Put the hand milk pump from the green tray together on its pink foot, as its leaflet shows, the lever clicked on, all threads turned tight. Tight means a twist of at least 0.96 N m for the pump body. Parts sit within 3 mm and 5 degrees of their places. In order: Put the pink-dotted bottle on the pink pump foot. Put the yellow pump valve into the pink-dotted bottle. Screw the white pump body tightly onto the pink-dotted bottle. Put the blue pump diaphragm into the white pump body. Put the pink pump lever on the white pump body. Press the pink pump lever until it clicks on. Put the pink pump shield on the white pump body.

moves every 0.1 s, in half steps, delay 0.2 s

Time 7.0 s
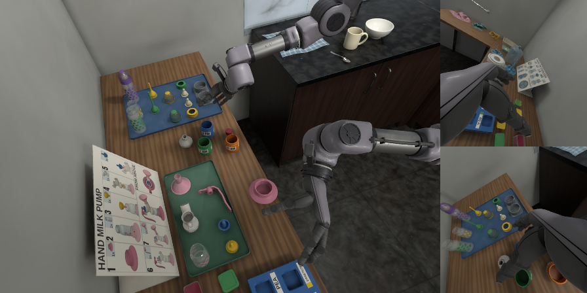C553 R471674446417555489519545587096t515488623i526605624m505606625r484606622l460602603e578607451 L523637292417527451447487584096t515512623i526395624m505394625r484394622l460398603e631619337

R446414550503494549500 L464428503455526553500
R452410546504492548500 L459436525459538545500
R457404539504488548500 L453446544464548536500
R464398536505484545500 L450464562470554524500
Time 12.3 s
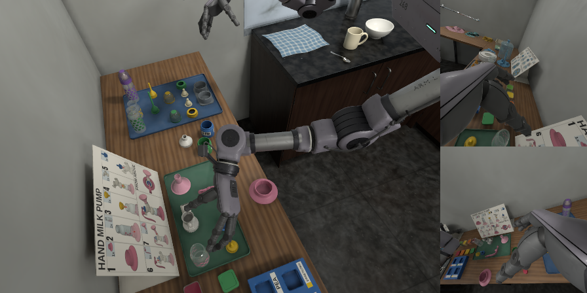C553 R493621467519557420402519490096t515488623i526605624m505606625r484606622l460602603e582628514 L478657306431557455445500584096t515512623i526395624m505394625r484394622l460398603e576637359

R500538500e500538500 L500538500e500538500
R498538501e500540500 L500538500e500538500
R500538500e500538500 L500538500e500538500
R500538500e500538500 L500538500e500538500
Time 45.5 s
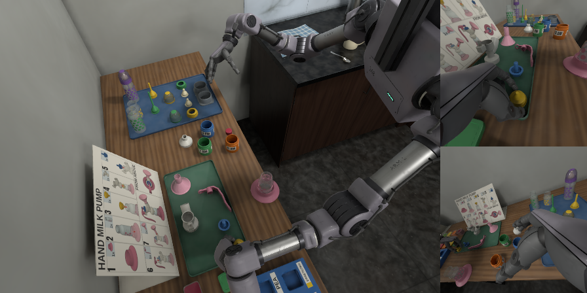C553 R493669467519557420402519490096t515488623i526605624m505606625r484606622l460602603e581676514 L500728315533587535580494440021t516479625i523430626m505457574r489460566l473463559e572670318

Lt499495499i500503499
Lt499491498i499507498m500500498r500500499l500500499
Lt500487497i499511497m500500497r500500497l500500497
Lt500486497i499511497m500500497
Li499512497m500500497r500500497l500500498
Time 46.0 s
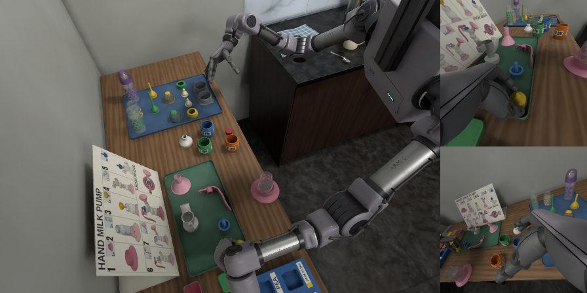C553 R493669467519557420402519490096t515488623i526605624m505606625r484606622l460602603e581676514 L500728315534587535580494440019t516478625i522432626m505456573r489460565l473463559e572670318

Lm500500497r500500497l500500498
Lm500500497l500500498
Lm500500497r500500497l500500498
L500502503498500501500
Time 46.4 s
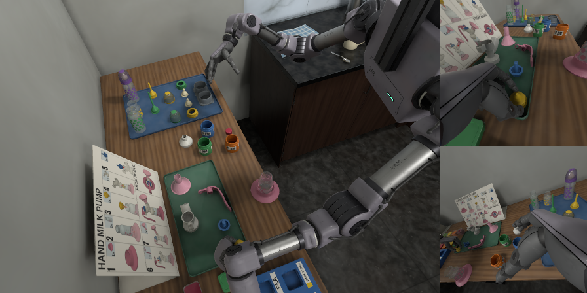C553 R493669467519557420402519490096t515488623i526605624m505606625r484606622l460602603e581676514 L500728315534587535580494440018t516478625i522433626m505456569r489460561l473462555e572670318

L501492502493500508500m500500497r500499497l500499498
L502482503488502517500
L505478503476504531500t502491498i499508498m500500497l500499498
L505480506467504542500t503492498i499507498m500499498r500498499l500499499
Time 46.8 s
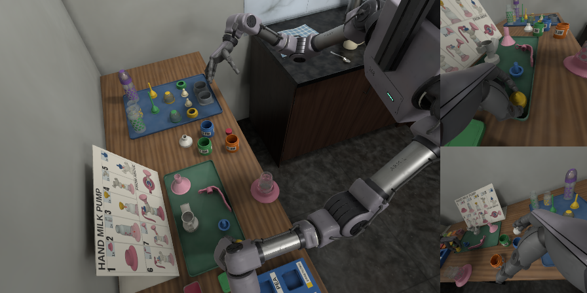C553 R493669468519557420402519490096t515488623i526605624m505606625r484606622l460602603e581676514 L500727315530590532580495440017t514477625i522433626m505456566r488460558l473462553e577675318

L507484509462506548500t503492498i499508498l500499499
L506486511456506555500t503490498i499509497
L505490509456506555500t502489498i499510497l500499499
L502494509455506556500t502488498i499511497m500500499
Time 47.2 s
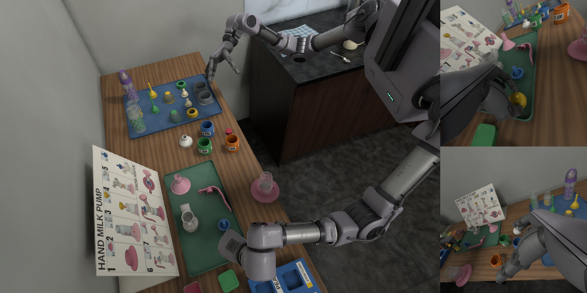C553 R493669468519557420402519490096t515488623i526605624m505606625r484606622l460602603e581676514 L500723316499600505578504437017t515476624i522433625m505455563r488458556l472461551e596690320

L501498507455506559500r500500499
L501504507455506559500
L501510507453508557500
L498514507454506554500
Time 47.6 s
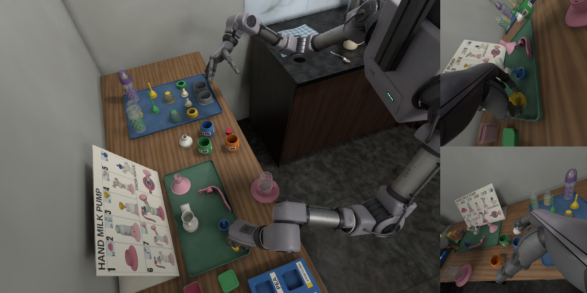C553 R493669468519557420402519490096t515488623i526605624m505606625r484606622l460602603e581676514 L499721316458587474571514431016t515476624i522433625m505455563r488457556l472460551e613699329

L498518504462504545500
L498520501472504535500
L497518500482502522500t502490498i499510497
L497514500t502492498i499508498
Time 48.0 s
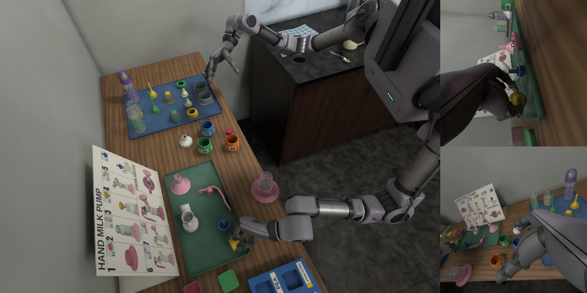C553 R493669468519557420402519490096t515488623i526605624m505606625r484606622l460602603e581676514 L497722317430554454562515423016t515476624i522433625m505455563r488457555l472460551e624703338

L498508501500500503500t501497500i500503500
L500502500t500501500i500499500
hold
Lt500501500i500499500
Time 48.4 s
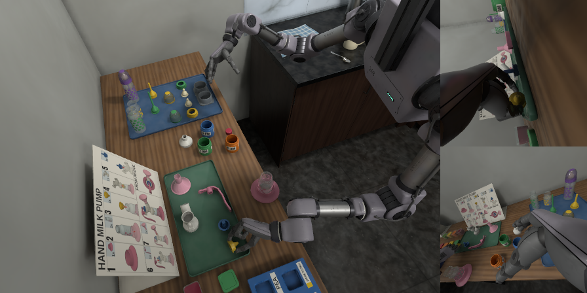C553 R493669468519557420402519490096t515488623i526605624m505606625r484606622l460602603e581676514 L497724317426547452561516422017t515477625i522433626m505455563r488457555l472460551e625703339

Li500499500
Lt500503500i500497500
Lt500506500i501494500m500501503r500501503l500501502
Lt500509500i501491500m500501507r500502506l500501504
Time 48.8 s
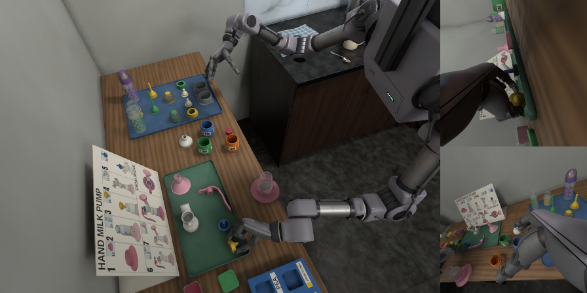C553 R493669468519557420402519490096t515488623i526605624m505606625r484606622l460602603e581676514 L497724317426547452561516422020t515478625i522431626m505455563r488457555l472460551e625703339

Li501492500m500501509r500503507l500501505
Lr500501506l500501505
Lm500500504r500500504l500501504
Li500499500m500500503r500500503l500501503
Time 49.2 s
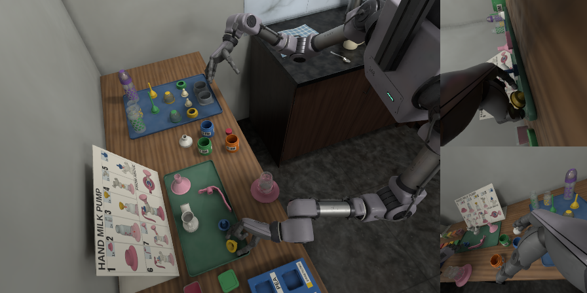C553 R493669468519557420402519490096t515488623i526605624m505606625r484606622l460602603e581676514 L497724317426547452561516422032t515486625i523421626m505457571r489460562l473461555e625703339

hold
L500500500502500496500r500500501
L497496500512500480500l500500501
L495490497526500462500
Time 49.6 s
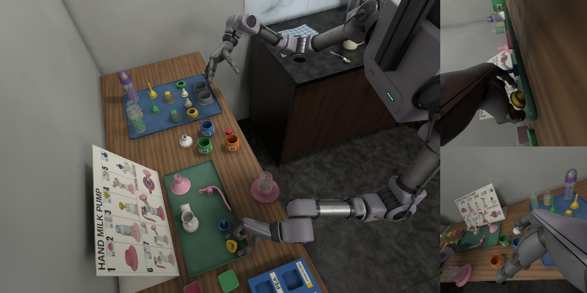C553 R493669468519557420402519490096t515488623i526605624m505606625r484606622l460602603e581676514 L497725317426547452561516422034t515487625i523420626m505457574r489460566l473462559e625703338

L491488492534500450500
L489490493538500445500
L489490493538500442500
L489490493540500441500
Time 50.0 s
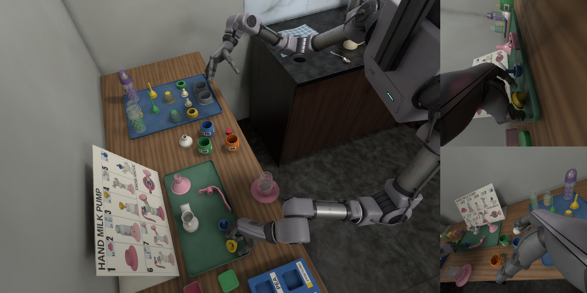C553 R493669467519557420402519490096t515488623i526605624m505606625r484606622l460602603e581676514 L496724316444575464565513425034t515487625i523420626m505457574r489460566l473462560e613699330

L491492492538500445500
L492494493534500450500
L495496497526502462500
L496496498517502474500
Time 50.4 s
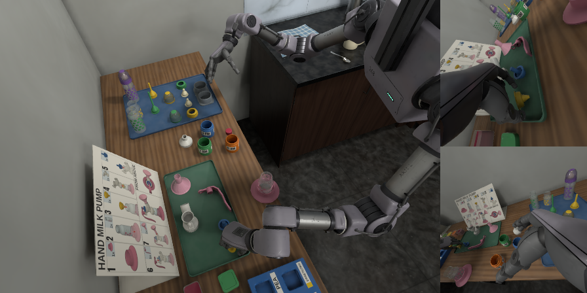C553 R493669467519557420402519490096t515488623i526605624m505606625r484606622l460602603e581676514 L496723316482598490569506428034t515487625i523420626m505457574r489460566l473462560e593689322

L499498498509500485500
hold
hold
L499508498498494501500t500498500i500502500
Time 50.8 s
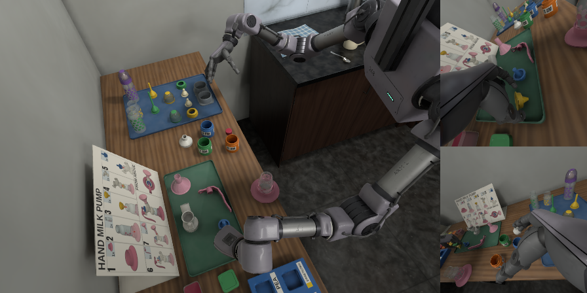C553 R493669467519557420402519490096t515488623i526605624m505606625r484606622l460602603e581676514 L496722316499600502569502428034t515487625i523420626m505457574r489460566l473462560e586684321

L496516498500490503500t500497500i500503500
L497516500t500492499i499507499m500500498r500500498l500500498
L500512500500498500500t500499500i500501500m500499500r500500501l500501500
L499506498i500498500r500500501
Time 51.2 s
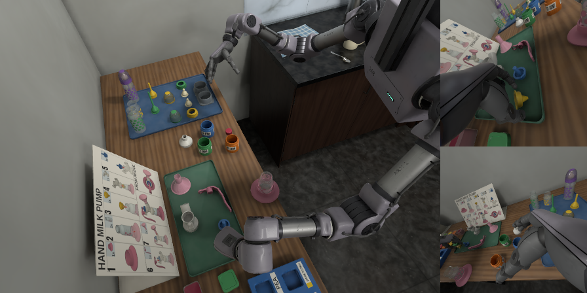C553 R493669468519557420402519490096t515488623i526605624m505606625r484606622l460602603e581676514 L495725315498600502572503431030t515485625i523423626m505457574r489460566l473462560e587685322

L500504500m500500501r500500501l500500501
hold
Lt500498500i500502500
Lt500494500i499506500
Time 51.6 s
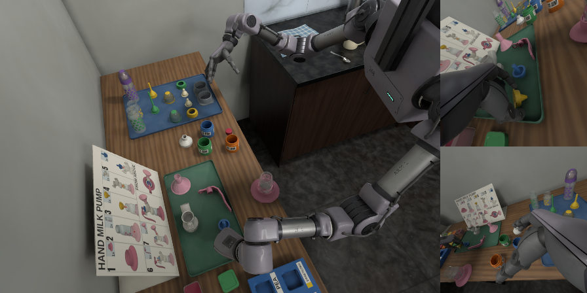C553 R493669468519557420402519490096t515488623i526605624m505606625r484606622l460602603e581676514 L495726315498600502573502431030t515485625i523422625m505456574r489460566l473463560e587686322

Lt500491500i499509500
Lt500489500i499510500
Lt500499500i500501500
Lt501495499i500505499m500500499r500500499l500500499
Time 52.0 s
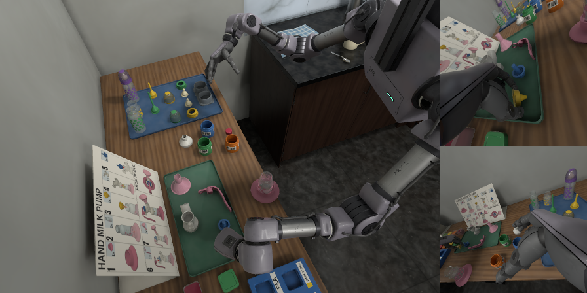C553 R493669468519557420402519490096t515488623i526605624m505606625r484606622l460602603e581676514 L495726315498600502573502431019t515477625i523430626m505457574r489460566l473463560e587686322

Lt501491497i499509497m500500497r500500497l500500497
Lt501489497i499511497
Lt501489497i499512497m500500497r500500497l500500497
Li499511498m500500497r500500497l500500498
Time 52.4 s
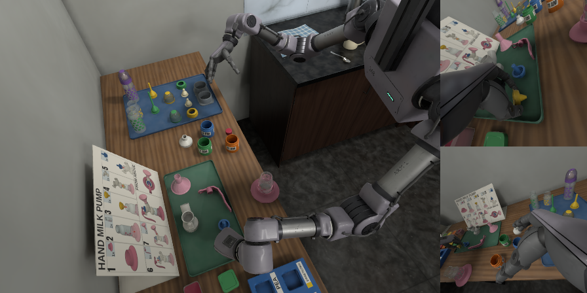C553 R493669468519557420402519490096t515488623i526605624m505606625r484606622l460602603e581676514 L495726315498600502573502431017t514476624i522431625m505457572r489460564l473463557e587686322

Lt502489498m500500497r500500497l500500498
Lm500500497r500500497l500500498
hold
L500496500i499511497m500500497r500499497l500499498
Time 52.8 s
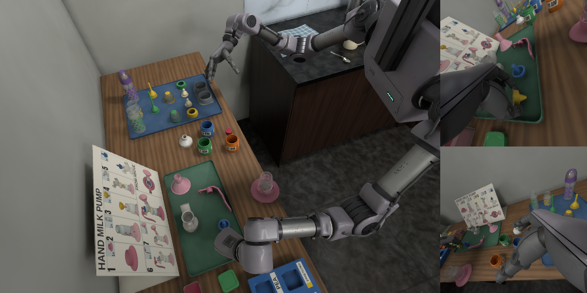C553 R493669468519557420402519490096t515488623i526605624m505606625r484606622l460602603e581676514 L495726315498600502573502431017t514476624i522431626m505456568r489460560l473462555e587686322

L501474502
L504452505500502503500m500500497r500499498l500499498
L512442516500510510500
L523444533501520517500m500499498r500499499l500499499
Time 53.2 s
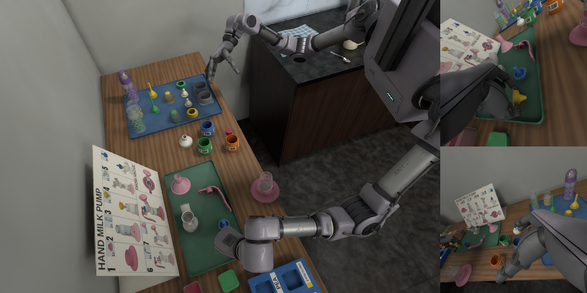C553 R493669468519557420402519490096t515488623i526605624m505606625r484606622l460602603e581676514 L495720316497600502572503431017t514476624i522432626m505456565r488459557l473462552e588685321

L537452550501530527500
L545462561503536536500
L550470567503540539500
L550470570503542539500
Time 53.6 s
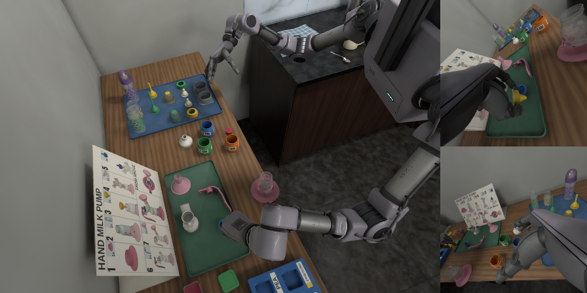C553 R493669468519557420402519490096t515488623i526605624m505606625r484606622l460602603e581676514 L502709326478597504554516418017t514476624i522432626m505455563r488458556l472461551e599690317

L547470570504542540500
L548472567504542540500
L549476568501542540500
L549478568502542542500
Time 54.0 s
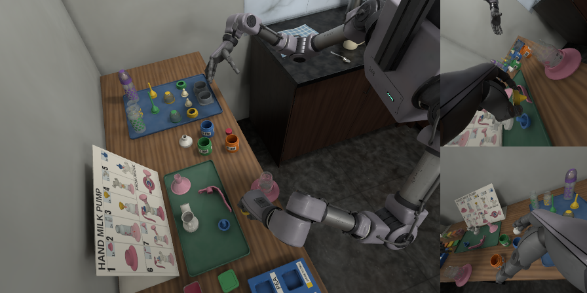C553 R493669468519557420402519490096t515488623i526605624m505606625r484606622l460602603e581676514 L512702342452587516519528406017t514476624i522432626m505455563r488458556l472461551e613693314

L546480568504542540500
L546482565504542540500
L544488565503540539500
L540496560502538534500
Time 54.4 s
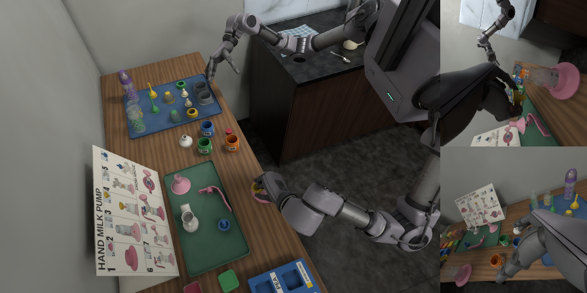C553 R493669467519557420402519490096t515488623i526605624m505606625r484606622l460602603e581676514 L522697357436569534481528406017t514476624i522432626m505455563r488458556l472461551e621695315

L529502546503528526500t503489498r500499499l500499499
L517506528501518517500
L509504511500510510500
L502502503
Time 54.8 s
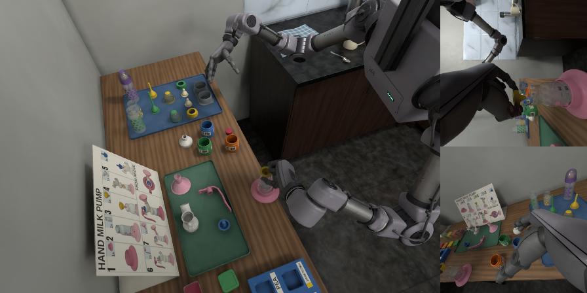C553 R493669468519557420402519490096t515488623i526605624m505606625r484606622l460602603e581676514 L528696368432555548456522413017t515476624i522432626m505455563r488457556l472460551e625697320

L500500500
hold
hold
L499502498500500497500
L499504496499500496500
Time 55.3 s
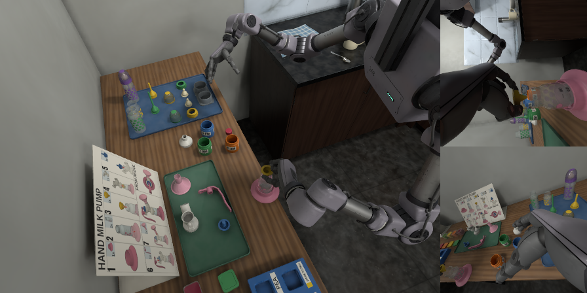C553 R493669468519557420402519490096t515488623i526605624m505606625r484606622l460602603e581676514 L529696369432554549454521414017t515476624i522432625m505455563r488457555l472460550e625698320

L499508496
L500514497499500498500
L500520500
L500520500
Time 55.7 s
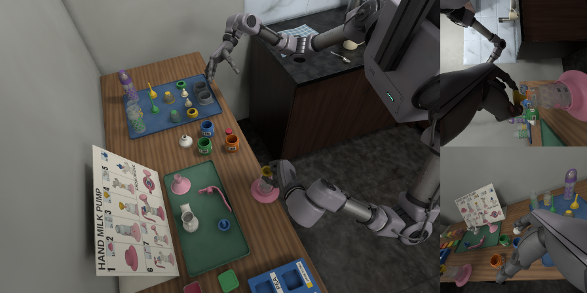C553 R493669467519557420402519490096t515488623i526605624m505606625r484606622l460602603e581676514 L529698368433555549454522414017t515476624i522432625m505455563r488457555l472460550e624698320

L500516500
L500512500
hold
hold
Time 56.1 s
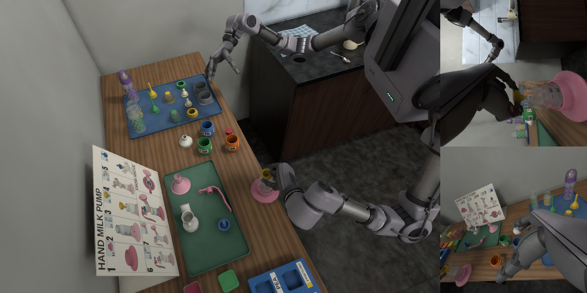C553 R493669468519557420402519490096t515488623i526605624m505606625r484606622l460602603e581676514 L529702368433555549455522414017t515476624i522432626m505455563r488457555l472460550e625698321

hold
L500502500t501494499i499506499
Lt499500500i500501500
L501506502t500501500i500499500
L501508502t501500500i500501500
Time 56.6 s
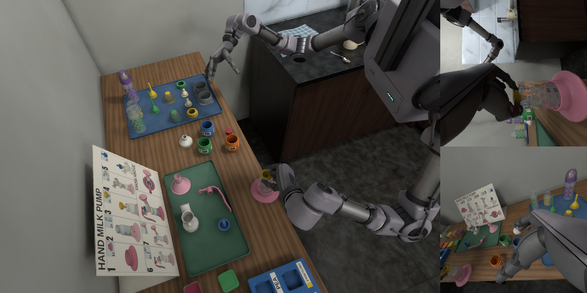C553 R493669468519557420402519490096t515488623i526605624m505606625r484606622l460602603e581676514 L529702368433555549455522414018t514477624i522431626m505455563r488457555l472460550e625698322

L500510500i500500499
L500512500t502500500
Lt502504500i500496500
L506506498t502508500i501491500m500501504r500502504l500501503
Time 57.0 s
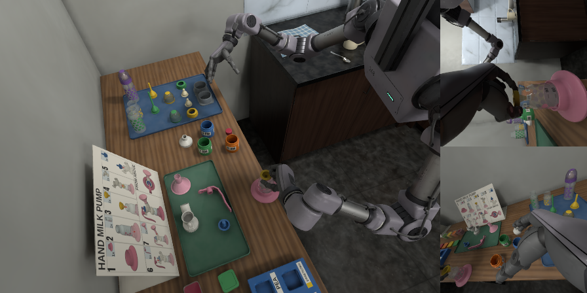C553 R493669467519557420402519490096t515488623i526605624m505606625r484606622l460602603e581676514 L528703368433555549454522414020t514478624i523430625m505455563r488457555l472460550e626699322

L519492488t502512500i501488500m500500506r500503506l501503505
L531470475m500500506r500502508l501502506
L541454465t499504500i500497500m500500506l500501505
L544448465t499499500m500501505r500500504l500500504
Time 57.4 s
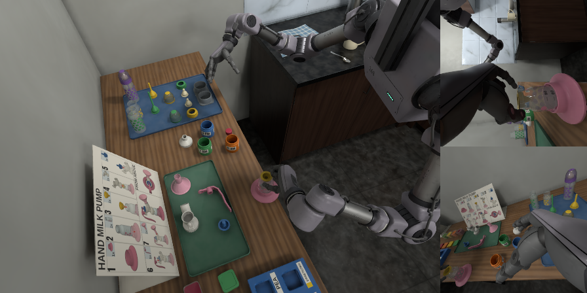C553 R493669468519557420402519490096t515488623i526605624m505606625r484606622l460602603e581676514 L532701366433556549455522413037t516489624i524418625m505456569r489460561l473462555e629696315

L537456476
L524470486t500499500m500500502r500500502
L511486494
Li500501500
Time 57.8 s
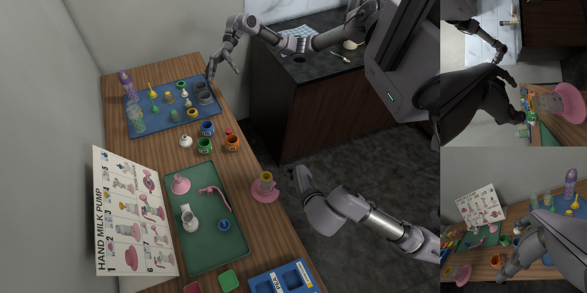C553 R493669467519557420402519490096t515488623i526605624m505606625r484606622l460602603e581676514 L540692360433556549455521413036t515489624i524418625m505457574r489460565l473462559e636681294

hold
hold
B500500501
B501499508
B502497520
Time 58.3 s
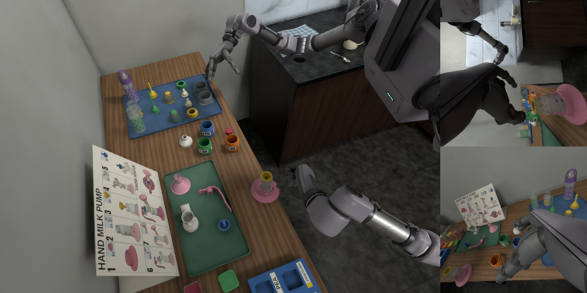C553 R493669468519557420402519490096t515488623i526605624m505606625r484606622l460602603e581676514 L541691360433556549455522414036t515489624i524419625m505456574r489460566l473462559e636680293

B504496535
B505494548
B506493558
B507492565
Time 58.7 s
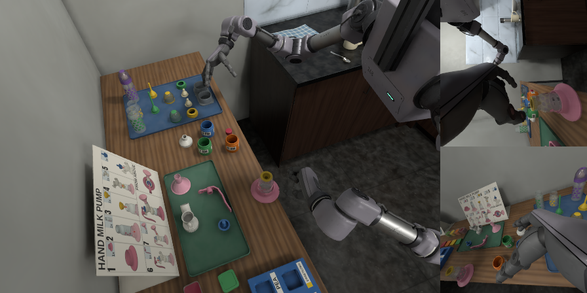C553 R488669457526557422403519482096t515488623i526605624m505606625r484606622l460602603e569676510 L544691354429555544462522410036t515489624i524419625m505456574r489460566l473462559e646680295

B508492570
B508492573
B507492569
B507492566
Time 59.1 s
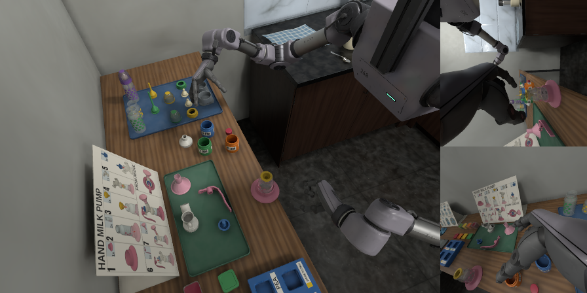C553 R477669429541557429409519463096t515488623i526605624m505606625r484606622l460602603e546676497 L553691339422555528481522404036t515489624i524419625m505456574r489460566l473462559e666680303

B506493557
B505495547
B504496534
B502498519
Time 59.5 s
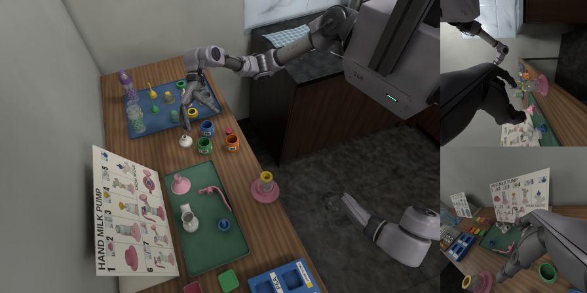C553 R473669402554557438418519446096t515488623i526605624m505606625r484606622l460602603e529676482 L565691327418555513499522402036t515489624i524419625m505456574r489460566l473462559e682680313

hold
hold
hold
hold
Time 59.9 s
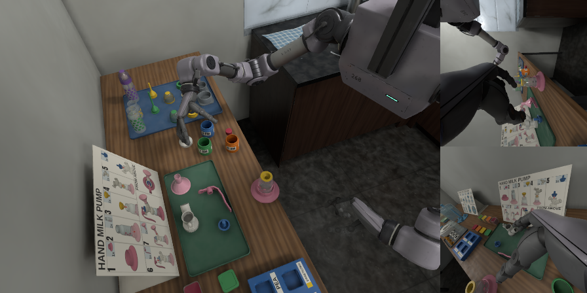C553 R473669394557557441421519442096t515488623i526605624m505606625r484606622l460602603e526676479 L568691324417555509504522402036t515489624i524419625m505456574r489460566l473462559e684680315

R490524467498506504500t500501500i500499500m500499500r500499500l500499500
R479550435497510505500t500504501i500496501m500495500r500496500l501497502
R475562413495512507500t500507501i499493501m500492500r501492500l501495503
R471564411495514509500t500509501i499491501m500490500r501490500l502493504
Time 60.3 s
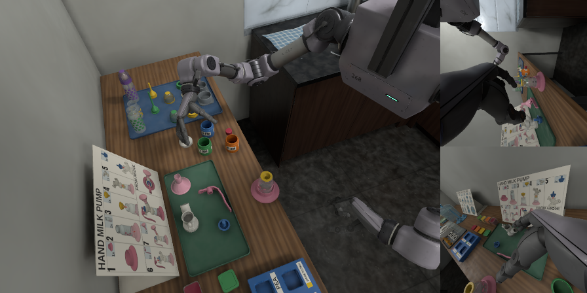C553 R471673390554557438419517445096t515489623i526604625m505606625r484605622l461601604e528681470 L568691325417555509504522402036t515489624i524419625m505456574r489460566l473462559e684680315

R469568412495516509500t500511500i499490500m500490500r501490500l502493503
R469568409495516509500t500511500i499490500m500490500r501490500l502493503
R470568407496516511500t500504500i500499500m500499500r500495500l501495502
R471568408496516511500t500514500i500494500m500495500r500494500l501494502
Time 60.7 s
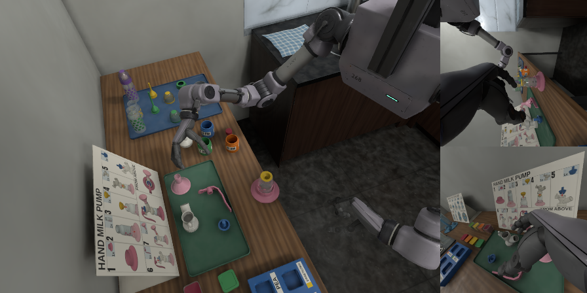C553 R465687371544557431413510452077t515501624i525592626m505593625r485593622l462593608e535687447 L568691325417555509504522402036t515489624i524419625m505456574r489460566l473462559e684680315

R472564413495516509500t500503500i500499500m500498500r500499500l500501500
R475560420496514508500t500502500i500497500m500495500r500497500l500499500
R481544441498510507500t500504500i500498500m500498500l500498500
R487530461499508506500t501519498i499491500m500495500
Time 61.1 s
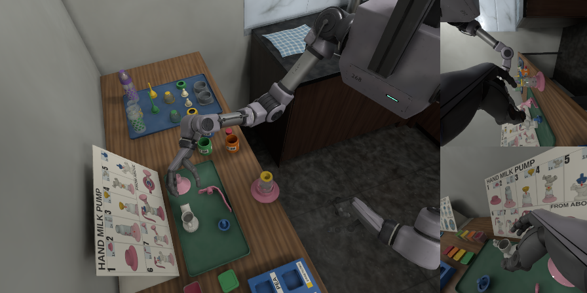C553 R458701351533557425408503461063t515510624i524588626m505589625r486588622l463589609e538685431 L568691324417556509504522402036t515489624i524419625m505456574r489460566l473462559e684680315

R494516482500506503500t500498500i500499500m500498500
Ri500501500
Rm500501500
hold
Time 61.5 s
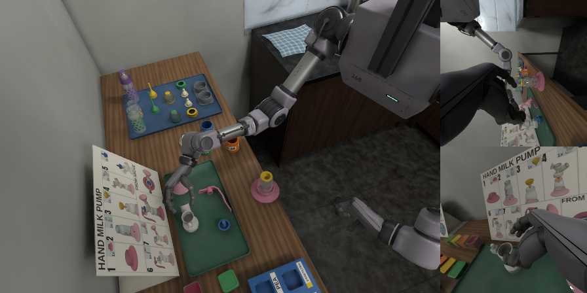C553 R456706344528557423406500466053t516516624i524583626m505585625r486586622l464586609e539684426 L568691324417556509504522402036t515489624i524419625m505456574r489460566l473462559e684680315

R500502497t500499500
R506512488
R508522478500502500500
R509526475
